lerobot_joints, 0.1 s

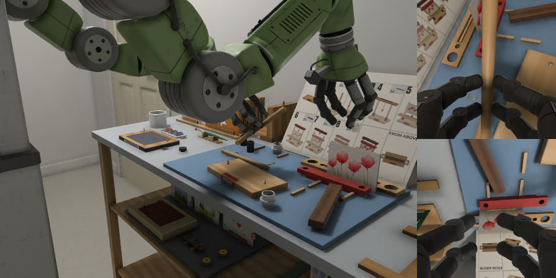R joints 2 -13 38 99 47 -130 -43, 506 -216 215, 34 -1 -94, 4 100 0, 23, tips 18 -19 147, 18 19 147, -18 19 147, -18 -19 147. L joints -1 -27 66 55 61 -87 35, 524 54 143, 32 -55 -77, -94 -29 -18, 8, tips 18 13 147, 18 -11 146, -18 -11 147, -18 13 147. Torso joints 790. Base. Camera -145 -593 381, 58 76 -29, 79 -61 -2
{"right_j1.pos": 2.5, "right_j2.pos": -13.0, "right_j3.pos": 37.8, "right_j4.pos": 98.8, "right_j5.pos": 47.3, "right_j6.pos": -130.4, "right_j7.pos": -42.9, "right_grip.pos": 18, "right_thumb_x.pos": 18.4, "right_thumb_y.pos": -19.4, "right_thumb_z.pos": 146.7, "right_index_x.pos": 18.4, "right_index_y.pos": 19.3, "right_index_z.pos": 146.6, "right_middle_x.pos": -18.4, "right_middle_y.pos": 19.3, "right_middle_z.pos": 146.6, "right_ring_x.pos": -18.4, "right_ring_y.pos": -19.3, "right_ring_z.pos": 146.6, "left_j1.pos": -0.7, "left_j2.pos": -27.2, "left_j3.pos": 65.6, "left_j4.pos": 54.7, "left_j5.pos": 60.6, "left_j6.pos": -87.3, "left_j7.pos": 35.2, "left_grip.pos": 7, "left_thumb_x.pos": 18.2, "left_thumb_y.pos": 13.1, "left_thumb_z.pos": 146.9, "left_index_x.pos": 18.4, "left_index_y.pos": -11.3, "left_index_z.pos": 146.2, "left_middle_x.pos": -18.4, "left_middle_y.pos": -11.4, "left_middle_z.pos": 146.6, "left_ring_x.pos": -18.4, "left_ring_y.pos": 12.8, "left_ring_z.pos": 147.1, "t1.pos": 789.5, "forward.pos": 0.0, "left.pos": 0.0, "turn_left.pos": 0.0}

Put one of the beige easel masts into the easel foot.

{"right_j1.pos": 2.5, "right_j2.pos": -13.0, "right_j3.pos": 37.7, "right_j4.pos": 98.7, "right_j5.pos": 47.2, "right_j6.pos": -130.3, "right_j7.pos": -42.9, "right_grip.pos": 18, "right_thumb_x.pos": 18.4, "right_thumb_y.pos": -19.6, "right_thumb_z.pos": 146.9, "right_index_x.pos": 18.4, "right_index_y.pos": 19.6, "right_index_z.pos": 146.7, "right_middle_x.pos": -18.4, "right_middle_y.pos": 19.6, "right_middle_z.pos": 146.7, "right_ring_x.pos": -18.4, "right_ring_y.pos": -19.6, "right_ring_z.pos": 146.7, "left_j1.pos": 0.8, "left_j2.pos": -32.6, "left_j3.pos": 64.5, "left_j4.pos": 59.0, "left_j5.pos": 69.0, "left_j6.pos": -82.1, "left_j7.pos": 30.6, "left_grip.pos": 0, "left_thumb_x.pos": 18.2, "left_thumb_y.pos": 3.5, "left_thumb_z.pos": 142.8, "left_index_x.pos": 18.4, "left_index_y.pos": 1.8, "left_index_z.pos": 140.7, "left_middle_x.pos": -18.4, "left_middle_y.pos": 1.8, "left_middle_z.pos": 141.3, "left_ring_x.pos": -18.4, "left_ring_y.pos": -2.0, "left_ring_z.pos": 141.2, "t1.pos": 789.5, "forward.pos": 0.2, "left.pos": -0.1, "turn_left.pos": 0.0}
